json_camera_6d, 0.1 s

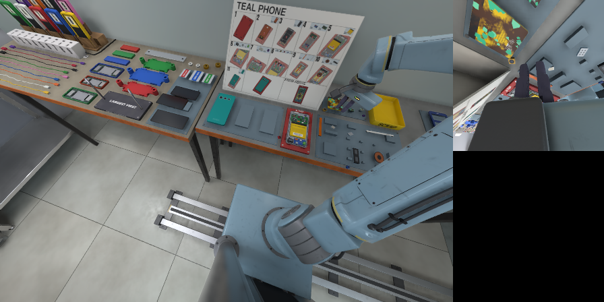R 438 -171 577, 0 46 89, 53 75 -39, 12. Base. Camera 1310, 0 -46 -89
{"arm": {"position": [0.438, -0.171, 0.577], "rotation": [0.847, -0.470, 0.248, 0.531, 0.752, -0.391], "gripper": 0.012}, "base": [0.000, 0.000, 0.000]}

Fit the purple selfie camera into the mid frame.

{"arm": {"position": [0.494, -0.170, 0.578], "rotation": [0.957, -0.254, 0.136, 0.289, 0.850, -0.440], "gripper": 0.012}, "base": [0.000, 0.000, 0.000]}
